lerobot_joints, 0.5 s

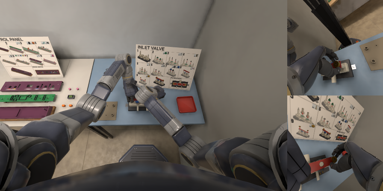R joints -23 13 -17 80 -33 -87 83, 454 -69 127, 1 1 -100, 73 -68 0, 24, tips 15 27 125, 24 67 125, 6 67 125, -10 40 66, -22 39 59. L joints -4 45 -23 37 38 -110 -144, 451 87 128, 0 0 -100, 96 28 0, 25, tips 15 -27 124, 24 -67 125, 6 -66 126, -10 -40 66, -22 -39 59. Torso joints 775. Base. Head 0 62. Camera 98 0 817, 47 0 -88, 0 -100 0
{"right_j1.pos": -23.1, "right_j2.pos": 13.0, "right_j3.pos": -16.8, "right_j4.pos": 80.5, "right_j5.pos": -33.1, "right_j6.pos": -87.3, "right_j7.pos": 82.9, "right_grip.pos": 25, "right_thumb_x.pos": 15.1, "right_thumb_y.pos": 27.4, "right_thumb_z.pos": 124.7, "right_index_x.pos": 24.0, "right_index_y.pos": 66.9, "right_index_z.pos": 125.1, "right_middle_x.pos": 6.4, "right_middle_y.pos": 66.7, "right_middle_z.pos": 125.4, "right_ring_x.pos": -10.2, "right_ring_y.pos": 39.8, "right_ring_z.pos": 66.0, "right_little_x.pos": -21.7, "right_little_y.pos": 38.8, "right_little_z.pos": 59.5, "left_j1.pos": -4.2, "left_j2.pos": 44.9, "left_j3.pos": -23.4, "left_j4.pos": 37.1, "left_j5.pos": 37.8, "left_j6.pos": -110.2, "left_j7.pos": -143.7, "left_grip.pos": 26, "left_thumb_x.pos": 15.4, "left_thumb_y.pos": -26.6, "left_thumb_z.pos": 124.2, "left_index_x.pos": 23.9, "left_index_y.pos": -66.5, "left_index_z.pos": 125.3, "left_middle_x.pos": 6.1, "left_middle_y.pos": -66.4, "left_middle_z.pos": 125.6, "left_ring_x.pos": -10.0, "left_ring_y.pos": -40.2, "left_ring_z.pos": 66.0, "left_little_x.pos": -21.6, "left_little_y.pos": -39.1, "left_little_z.pos": 59.4, "t1.pos": 775.4, "forward.pos": 0.0, "left.pos": 0.0, "turn_left.pos": 0.0, "pan.pos": 0.0, "tilt.pos": 61.9}

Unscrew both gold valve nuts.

{"right_j1.pos": -26.3, "right_j2.pos": 18.8, "right_j3.pos": -15.5, "right_j4.pos": 73.8, "right_j5.pos": -32.1, "right_j6.pos": -96.5, "right_j7.pos": 95.5, "right_grip.pos": 18, "right_thumb_x.pos": 14.9, "right_thumb_y.pos": 28.1, "right_thumb_z.pos": 123.9, "right_index_x.pos": 24.1, "right_index_y.pos": 56.9, "right_index_z.pos": 125.0, "right_middle_x.pos": 6.5, "right_middle_y.pos": 63.7, "right_middle_z.pos": 124.9, "right_ring_x.pos": -10.2, "right_ring_y.pos": 39.7, "right_ring_z.pos": 66.0, "right_little_x.pos": -21.5, "right_little_y.pos": 38.8, "right_little_z.pos": 59.5, "left_j1.pos": -6.8, "left_j2.pos": 47.4, "left_j3.pos": -27.5, "left_j4.pos": 33.5, "left_j5.pos": 36.2, "left_j6.pos": -111.7, "left_j7.pos": -153.9, "left_grip.pos": 5, "left_thumb_x.pos": 15.5, "left_thumb_y.pos": -30.2, "left_thumb_z.pos": 124.5, "left_index_x.pos": 24.0, "left_index_y.pos": -62.0, "left_index_z.pos": 125.6, "left_middle_x.pos": 6.1, "left_middle_y.pos": -60.6, "left_middle_z.pos": 125.0, "left_ring_x.pos": -10.0, "left_ring_y.pos": -40.2, "left_ring_z.pos": 65.5, "left_little_x.pos": -21.4, "left_little_y.pos": -39.0, "left_little_z.pos": 59.5, "t1.pos": 775.4, "forward.pos": -0.1, "left.pos": 0.2, "turn_left.pos": 0.0, "pan.pos": -0.2, "tilt.pos": 61.9}
